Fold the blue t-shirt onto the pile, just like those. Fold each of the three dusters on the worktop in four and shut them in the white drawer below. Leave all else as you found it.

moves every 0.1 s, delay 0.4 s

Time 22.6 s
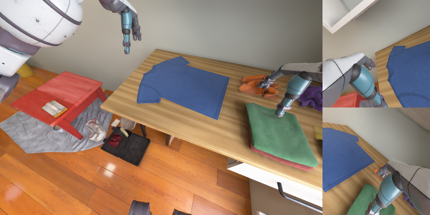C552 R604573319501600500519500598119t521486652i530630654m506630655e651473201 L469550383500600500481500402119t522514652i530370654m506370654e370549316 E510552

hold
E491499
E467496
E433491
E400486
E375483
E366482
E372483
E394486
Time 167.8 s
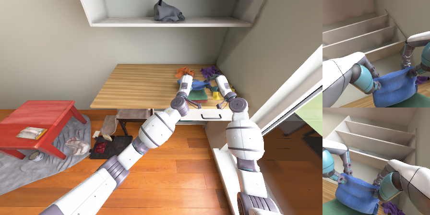C546 R579603407465546582499413548002t522541654i530563655m506563655e592645248 L548603407533546583501587451003t521459654i531437655m507435655e445637281 E500546

R500509497 L500510497502500500500
hold
R500500500
hold
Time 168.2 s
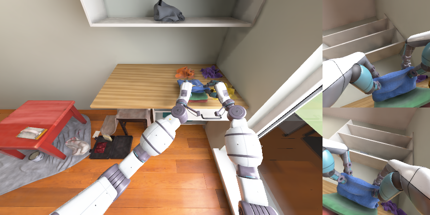C546 R580610404465541584499410543002t522541654i530563655m506563655e591648242 L548610403533541585501590457003t521459654i531437655m507435655e447642274 E500546

hold
hold
hold
hold
R499499500501500500500
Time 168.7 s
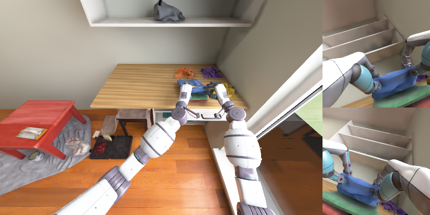C546 R580611403465540584499410543002t522541654i530563655m506563655e590648240 L548611403533540586501591457003t521459654i531437655m507435655e447643272 E500546

hold
R500500500
hold
hold
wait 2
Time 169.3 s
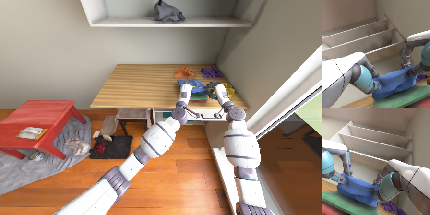C546 R579611403465540585499409542002t522541654i530563655m506563655e589649240 L548611403533540586501590457003t521459654i531437655m507435655e447643272 E500546

R500503497 L500502497
R500506494501500500500 L500505495501500500500
R501508493 L500508493502500501500
R501509493502499501500 L500509493503500501500
R500511493502499501500 L500511493503500500500
R500513494502500500500 L500512494
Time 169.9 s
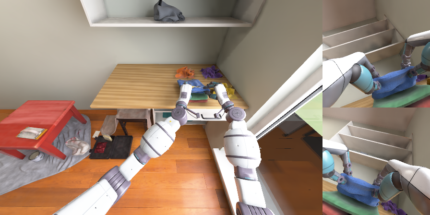C546 R580611403465540585499409542002t522541654i530563655m506563655e589649240 L548611402533540586501590457003t521459654i531437655m507435655e447643271 E500546

R501512495 L501511495502500500500
R501512495501500500500 L501511496
R501510496501500500500e494502496 L501511497501500500500
R500509498501500500500e499501496 L500509498501500500500
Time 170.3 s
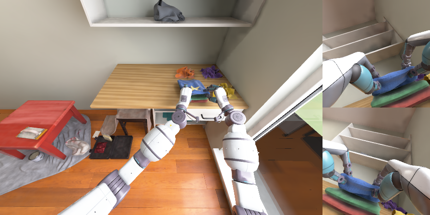C546 R580615400464537585499408540002t522541654i530563655m506563655e584651237 L548615399532537587501592460003t521459654i531437655m507435655e447645267 E500546

R500507500t503531489i498480491m500489495e502500497 L500506499
Rt503533487i498478490m500488494e501501499
hold
Ri498477490m502487494
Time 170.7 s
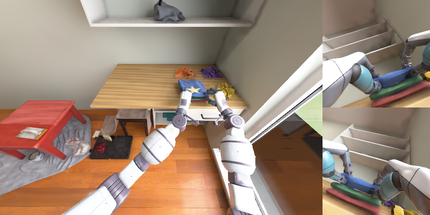C546 R580619398464536586499408538002t522542654i531564655m506564655e579653236 L549620398532536588501593462003t521459654i531437655m507435655e447647265 E500546

R500501501500500500500 L500501501
hold
hold
Rt504534487
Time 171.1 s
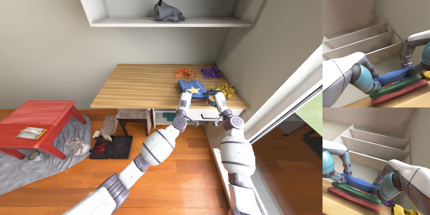C546 R580620398464535586499407537002t522542654i530565655m504564655e580653235 L549620397533535588501593463003t521459654i531437655m507435655e447647265 E500546

hold
hold
hold
Ri500476490
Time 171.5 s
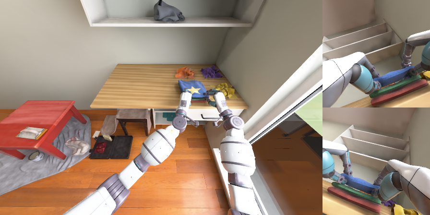C546 R580620398464535586499407537002t521542654i528565655m506563656e580653235 L549620397533535588501593463003t521459654i531437655m507435655e447647265 E500546

hold
Rt503531489i500479491m501489494 Lt503468488i498520491m500509495
Rt501519494i499493496m500499497 Lt502481493i498507496m500500497
Rt500502498i501509500m500512500 Lt501497498i500491500m499490499
Rt501494499i503514500m500516500 Lt501506500i502486501m500487500
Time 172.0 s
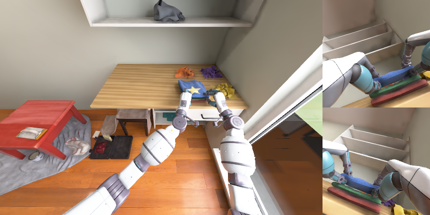C546 R580620398464535587499407537002t521542654i529564655m506564656e580653235 L549620397533535588501593463003t521459654i531437655m507435655e447647265 E500546

Ri501516500m501513499 Lt501508500i501484500m500489500
R500499500t500492501i501510499 Lt501508500i501490498m500493500
Rt499492501i500502499m500501499 Lt500507500i500499498m500499500
R500501500i500498500m500499500 L501501500t500507501
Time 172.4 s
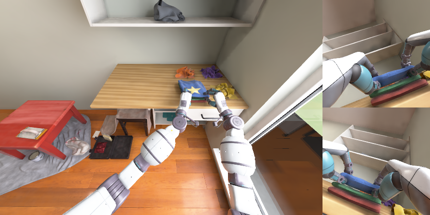C546 R580621398464535586499407537005t521543653i529568655m505568655e580653235 L549621397533535588501593463006t521457653i529431656m506430654e447647265 E500546

Rt499493501 Lt500501501i500501500m500501500
Ri500498500 Lt500493499i500504499m500501499
Rt500499500 Lt501485497i500508498m500503499
Rt500504499i500496498m500499499 Lt501485496i500509498m500504499
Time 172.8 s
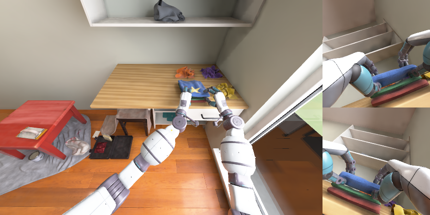C546 R580620398464535586499407537022t522539653i530582654m506581654e580653235 L549620398532535588501593463022t522461652i530418654m506419654e447647265 E500546

Rt500508498i500494498m500497499 Lt500495499i500503500m500502500
Rt500508498 Lt500504501i500498501m500500501
Rt500505499 Lt499505502
Rt500498501i500501501m500501501
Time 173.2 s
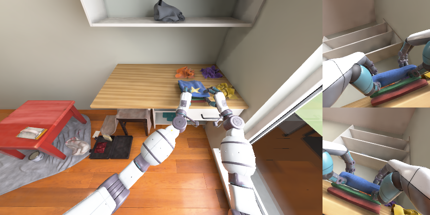C546 R580620398464535586499407537021t522538652i530579655m506580654e580653235 L549621397532535588501593463012t522455651i530423653m506421654e447647265 E500546

Rt500495502i500503501
R501500500i500502501 L501500500t500499500m500501500
Rt500498501m500499500 Lt499500500
Ri500499500 L500500500t500501500
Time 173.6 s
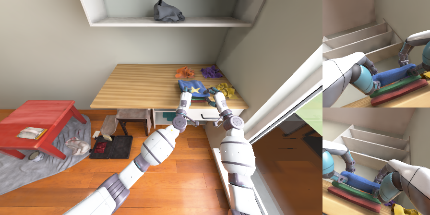C546 R580620398464535586499407537010t522545651i530574653m506577653e580653235 L549621397532535588501593463012t522455652i530423654m506422654e447647265 E500546

hold
R500501499t499498501 L499500498i500499501
R501502495 L498501494
R503502491 L496502490t500501500
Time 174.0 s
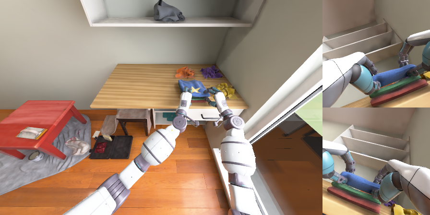C546 R580620398464535586499407537014t522543652i530577654m506578654e580653235 L549620397532535588501593463013t521456653i530423654m506422655e447647265 E500546

R504502488 L495501487
R504501486 L495500486
R504500484t500499500 L494500484
R504499483 L494499483
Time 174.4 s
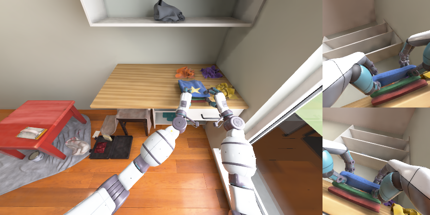C546 R580621396464535586499407537013t522543653i530576654m506577654e580653234 L548621396533535588501593463014t522457653i530422655m506423655e447647264 E500546

R504499482t500498500i500501500 L493499482
R504498482t500496500i500503500m500502500 L493498483
R504498483 L493498484t500505501i500499500m500498500e489503490
R503496484 L494497484
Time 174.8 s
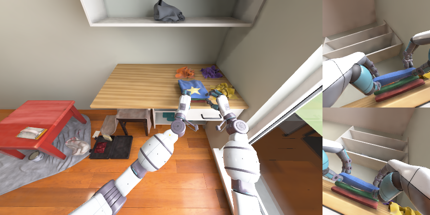C546 R582621390464535586499407538015t522541653i530576654m506577654e580653229 L546621389533535588501593462015t521458653i530422655m506423655e444649259 E500546

R503496485 L494495485
R503495486 L494495486t500502500
R502495488e508498487 L495496488
R501496491e508498490 L496497491
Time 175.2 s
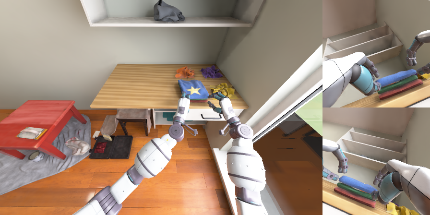C546 R583620383464535586499407538021t521537653i530578654m506579654e581654222 L543620382533535588501593463018t521460653i530422655m506422654e440651254 E500546

R500498495e504499495
Re499501499
hold
hold
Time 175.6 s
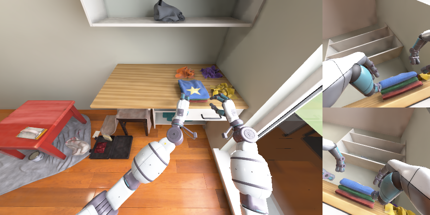C546 R584618377464535586499407537022t521537653i530579654m506579654e583654216 L541618377533535588501593463022t521463653i530421655m506421655e437652250 E500546

R502494500496502500500t500497500i500504500m500503500 L495495498499500501500t500502500i500498500m500498500
R504489501493505499500t500493500i500507500m500507500e542486490 L491491497497500501500t500506500i500494500m500494500
R505485500492506499500t500491500i500510500m500510500e543484492 L488489497496500501500t500509500i500491500m500491500
R502485500493506499500t500493500e516494499 L488490498495501500500t500510500i500489500m500490500
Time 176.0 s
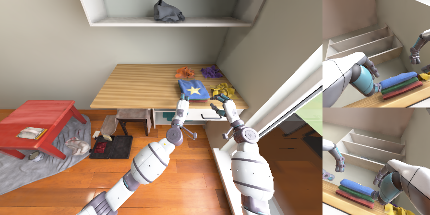C546 R584618376464535586499407538022t521537653i530579654m506579654e584654214 L540618376533535588501593463022t521463653i530421655m506421655e436652249 E500546

R502484502493506499500e482507510 L486489499494501500500t500511500i500489500m500490500
R503483504490508499500e457515521 L484487499494501501500t500510500i500490500m500490500
R505482505488510499500e454513528 L483485499493501501500
R507483505487511498500e463508531 L482485499493501501500
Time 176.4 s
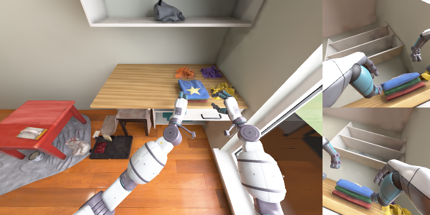C546 R586614377469544585502411546038t521529653i530587654m506587654e596649212 L537615375532539586499591459037t521470653i530414655m506413655e433652249 E500546

R507485506486511498500e475503533 L482483499492501502500
R507487507486511498500e486500534 L481485500492501502500
R507490508485511499500e493497534 L481484502491501502500
R507494509485512499500e500494534 L480485503491502503500
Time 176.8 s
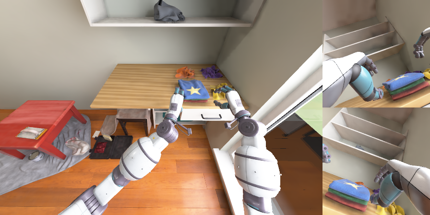C546 R588608378480556581507419558042t521527653i530590654m506590654e585653219 L530609374533547582498587451059t521481653i530402655m506402655e425649254 E500546

R508495511485513500500e505491534 L481483504491502503500
R508498513485513501500e504490537 L480485506491502504500
R508498515486512502500e502488540 L481484508491503504500
R507499517486512502500e507485540 L481485510491503503500
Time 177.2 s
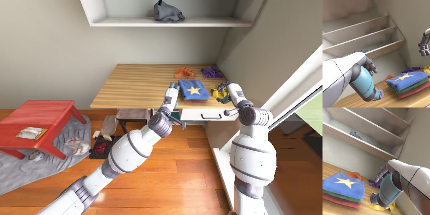C546 R592604381492571570516432571042t521527653i530590654m506590654e579653233 L522603374533557575495580441060t521482653i530402655m506402655e415643262 E500546

R508499519486513502500e510482541 L482485511491502503500
R508500520486513501500 L482486512491502503500
R508502521486512501500 L483487513491503503500
R507502522486511502500 L483488515492502503500
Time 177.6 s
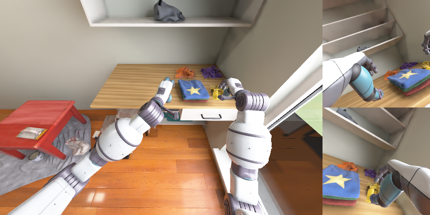C546 R596604385501584555532448579042t521527653i530590654m506590654e580649247 L514598377532568566488572432060t521482653i530402655m506402655e404634273 E500546

R507502523487511502500 L484488515492502503500e485472521
R507504523488510501500 L486489515492502503500
R506505522489509501500 L487490515493502503500
R506505521490509501500 L488492514494502502500
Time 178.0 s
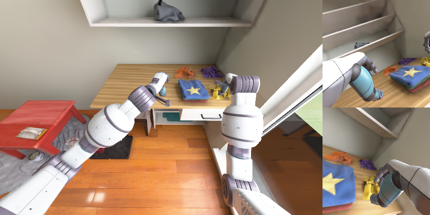C546 R600604393507593536548465581042t521527653i530590654m506590654e581642265 L507593382530577557483563424060t521482653i530402655m506402655e396623282 E500546

R505504519491509501500 L489492514494502502500
R505504518492508501500 L490493513494502502500
R504503514494505501500 L492495510496501502500
R502502507497502500500 L496498505
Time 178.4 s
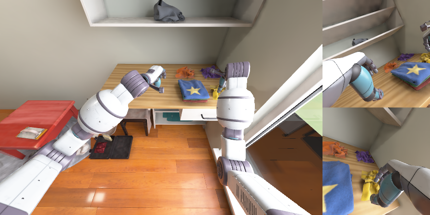C546 R603606401507598519560480578042t521527653i530590654m506590654e579633280 L501589388528583548479554418060t521482653i530402655m506402655e392613290 E500546

L499499501
hold
R500499500500500500500
hold
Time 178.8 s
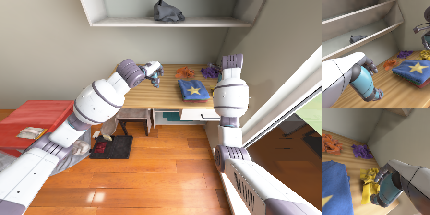C546 R605608407507599508568490573042t521527653i530590654m506590654e577626291 L497587392526587541476547415060t521482653i530402655m506402655e390606294 E500546

hold
hold
R503504501500502500500e506499499
R505509502499505501500e511498499
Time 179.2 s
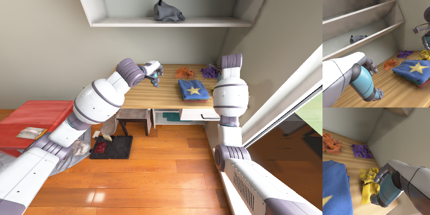C546 R605608407507599507568490573042t521527653i530590654m506590654e577625291 L497587392526587541476547415060t521482653i530402655m506402655e390606295 E500546

R507513503499507502500e514497499
R507516504499507502500e508498500
R507518503498508502500
R505520503498509502500
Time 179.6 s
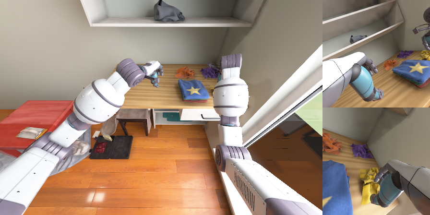C546 R606609408507599507569490571042t521527653i530590654m506590654e578625291 L497587392526587541476547415060t521482653i530402655m506402655e390606295 E500546

R504521502498509502500
R503523501498508502500
R501523501499505501500
R500522500
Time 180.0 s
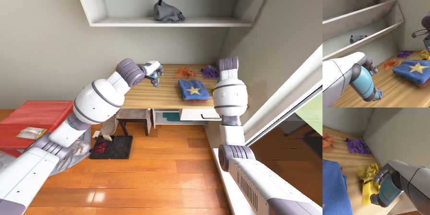C546 R608616409505600504577494563042t521527653i530590654m506590654e581624291 L497587392526587541476547415060t521482653i530402655m506402655e390606295 E500546

R500521500
R500517500
R500511500
hold
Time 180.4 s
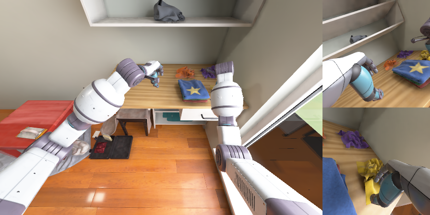C546 R609625409502600502583497556042t521527653i530590654m506590654e578625291 L497587392526587541476547415060t521482653i530402655m506402655e390606295 E500546

hold
hold
hold
hold
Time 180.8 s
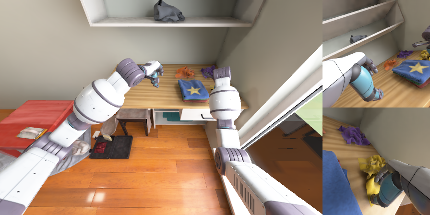C546 R609631409503600502583497556043t521527653i530590654m506590654e577627289 L497587392526587541476547415060t521482653i530402655m506402655e390606295 E500546

R500502500
R500503500
hold
hold
R500504500
hold
hold
Rt501499501
hold
R501505500
hold
Rt500498500
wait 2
Rt500501500m500499500
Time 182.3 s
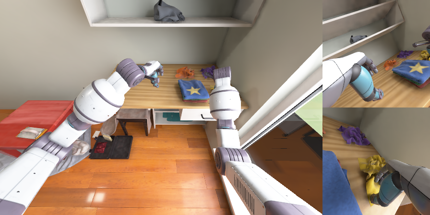C546 R610631409502600502583497556042t522527654i530590654m506590654e577627289 L497587392526587542476547415060t521482653i530402655m506402655e390606295 E500546

Rt500505500i500497500m500496500
R500504500
Rt500505500i500497500m500496500
Rt500505500i500497501m500496501
R501505501t500505500i500497501m500496501
Rt500505500i500496500m500495500
Rt500505500i500494500m500494500
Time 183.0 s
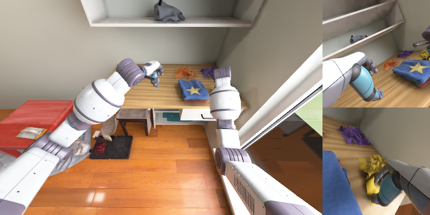C546 R609631409502600502583497556037t521529653i530587654m506586654e577627289 L497587392526587542476547415060t521482653i530402655m506402655e390606295 E500546

Rt500505500i500494500m500494500
R501504500t500506500i500494500m500494500
Rt500506500i500494500m500494500
R501505500t500506500i500494500m500494500
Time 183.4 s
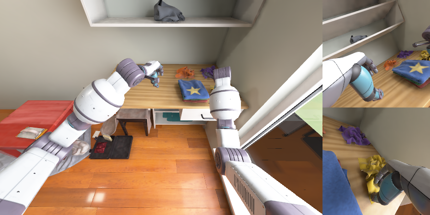C546 R609631410502600502583497556028t521533654i530583655m506580655e577627289 L497586392526587542476548415060t521482653i530402655m506402655e390606295 E500546

Rt500507499i500494499m500494499
Rt500507499i500493499m500494499
R500504501t500506500i500494500m500494500
R500504501t501505500m500495500
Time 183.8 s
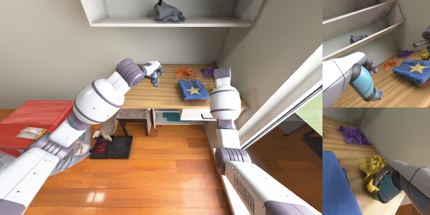C546 R609631409502600502583497556016t521538654i530575655m506573655e577627289 L497587392526587542476547415060t521482653i530402655m506402655e390606295 E500546

Rt501505500i500495500m500495500
R501505500t501506500i500494500m500496500
Rt501501499i500494499
Rt502513496i499492497m500495498
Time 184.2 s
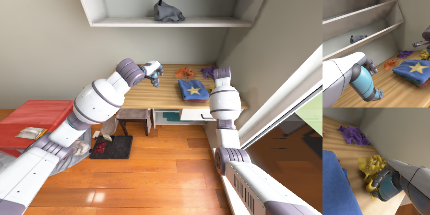C546 R609631409502600502583497556002t520544654i530568655m506565655e577627289 L497587392526587542476547415060t521482653i530402655m506402655e390606295 E500546

Rt503525491i499484493m501491495
Rt504534487i498479491m501489494
hold
Ri497480491
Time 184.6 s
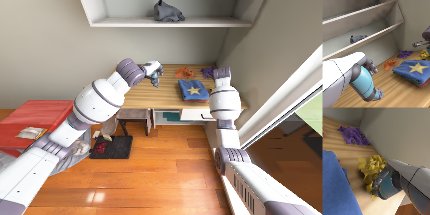C546 R609631409503600502583497556000t521546654i530564655m506562655e577627289 L497586392526587542476548415060t521482653i530402655m506402655e390606295 E500546

hold
hold
hold
hold
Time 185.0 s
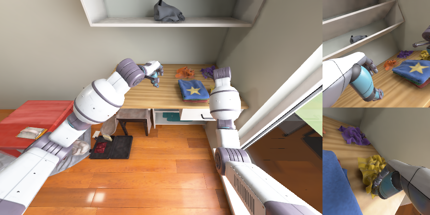C546 R609631409503600502583497556000t521549654i532563655m506561655e577627289 L497587392526587542476547415060t521482653i530402655m506402655e390606295 E500546

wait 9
R501505500
hold
hold
hold
hold
R501494500
R501486500501499499500
R502477501502498498500
R501474500501497498500
R501469500501498498500
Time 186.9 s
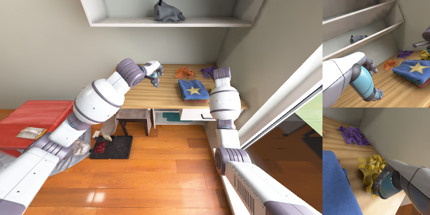C546 R609631410503600502583497556000t519549653i527563655m506561655e577627289 L497587392526587542476547415060t521482653i530402655m506402655e390606295 E500546

R501468501501497498500
R501466502502496497500
R501465501503495497500
R500463500504495496500
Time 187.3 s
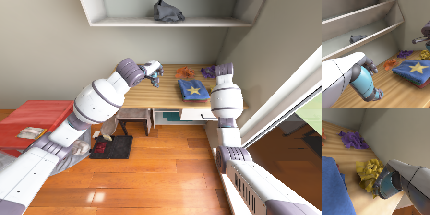C546 R610623409505600504581494558000t519549653i527563655m506561655e578626290 L497587392526587541476547415060t521482653i530402655m506402655e390606295 E500546

R501460501505494496500
R501460502505493496500
R501460502505493495500e513489506
R500459502505493495500
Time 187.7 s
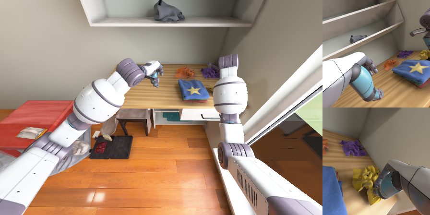C546 R610609410508599507578489562000t519549653i527563655m506561655e580622293 L497587392526587541476547415060t521482653i530402655m506402655e390606295 E500546

R501457502505492495500
R501457502505492495500
R501456501506492495500
R500457501506492495500
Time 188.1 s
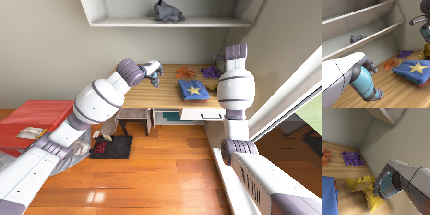C546 R611593411514598515571480567000t519549653i527563655m506561655e584618296 L497587392526587541476547415060t521482653i530402655m506402655e390606295 E500546

R500457500506493496500
R499457499507492496500
R499458499507492496500
R499459498508492496500
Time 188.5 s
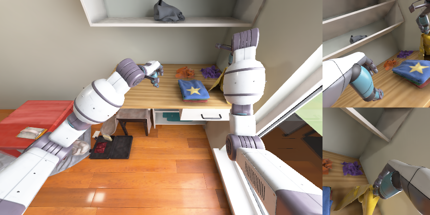C546 R611574412520595524561469573000t519549653i526563655m506561655e589613299 L497587392526587541476547415060t521482653i530402655m506402655e390606295 E500546

R498459498508492497500e511488504
R496460498508491497500
R496461498507491497500
R495464498507492497500
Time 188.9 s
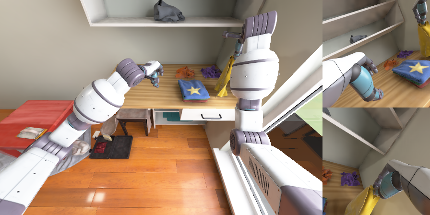C546 R611556412523591535551459576000t519548653i526563654m506561655e592608302 L497587392526587541476547415060t521482653i530402655m506402655e390606295 E500546

R495464498507493497500
R495467498507493498500
R496468498506493498500
R495470498506494498500
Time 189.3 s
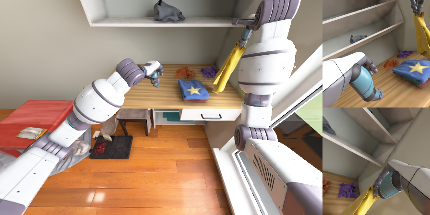C546 R610540412522586546539448576000t519548654i526562654m506561655e596603304 L497587392526587541476547415060t521482653i530402655m506402655e390606295 E500546

R495472498506494497500
R495476498505495498500
R496478498505495498500
R498487499
